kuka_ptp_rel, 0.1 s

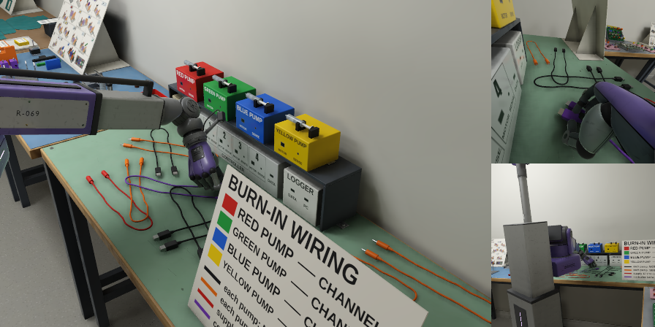R joints -34 70 161 -44 -86 155, 631 207 815, 46 -10 -88, -21 -98 1, 0, tips 17 34 104, 19 60 103, 7 33 75, -8 28 65, -17 31 57. Torso joints 703. Base. Camera 482 -861 1530, 16 84 -51, 98 -20 -1

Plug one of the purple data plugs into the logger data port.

PTP_REL {A1 1.61, A2 0.18, A3 -9.3, A4 -0.94, A5 3.44, A6 -3.83}
SET_thumb({thumb_x -0.2, thumb_y -4.9, thumb_z 3.1})
SET_index({index_x -0.9, index_y 4.0, index_z 3.0})
SET_middle({middle_x 0.0, middle_y -0.3, middle_z -1.3})
SET_ring({ring_x 0.1, ring_y 0.1, ring_z -1.7})
